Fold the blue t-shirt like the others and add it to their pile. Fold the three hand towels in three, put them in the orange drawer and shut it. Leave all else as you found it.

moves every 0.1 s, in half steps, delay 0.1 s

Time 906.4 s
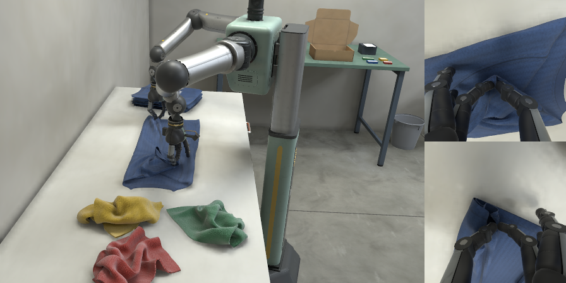C525 R440701757500600500588500547000t500495645i523578645m500511646r477585642e484588800 L471699634500600500464500407000t500509646i523423646m500491647r477423645e473595568

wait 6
R507500502 L504498501
R511500503 L504500501
R516500504
R518498503 L504500501
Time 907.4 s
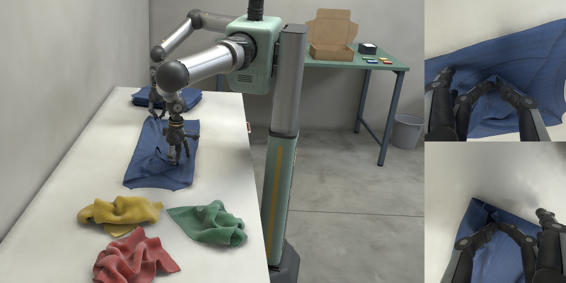C525 R441701757500600500588500547000t500495645i523578645m500511646r477585642e485588801 L471699634500600500464500407000t500509646i523423646m500491647r477423645e473595568

R520498503 L504502501
R520500503 L504502501
R516500504
R514500504 L504500501
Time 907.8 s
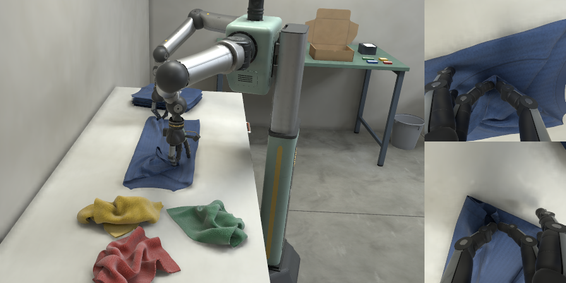C525 R444701758500600500588500547000t500495645i523578645m500511646r477585642e486588803 L472700634500600500464500407000t500509646i523423646m500491647r477423645e473595568

hold
hold
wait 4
Rt500522486i500502499m500465478r500502498 Lt500492496i500497498m500511495r500497499
Rt500505494i500511494m500484491r500508495 Lt500504498i500488493m500499498r500488494
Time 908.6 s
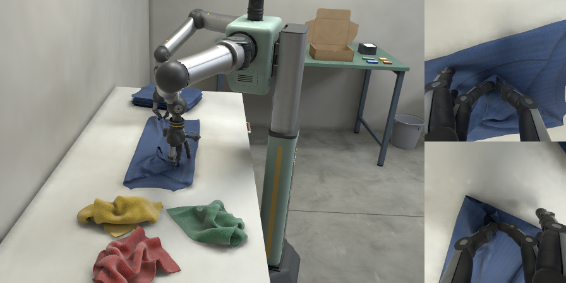C525 R445701758500600500588500547000t500494645i523578645m500511646r477585642e486588804 L472700634500600500464500407000t500509646i523422645m500491647r477422645e473595568

Rt500484499i500517490m500508499r500510493 Lt500516499i500482489m500485499r500485492
Rt500478500i500519488m500517501r500515489 Lt500520499m500481500r500482489
Rt500475500i500516489m500522501 Lt500518500i500487491m500481501r500485489
Rt500483500i500510492m500515501r500509492 Li500491494m500490501r500489491
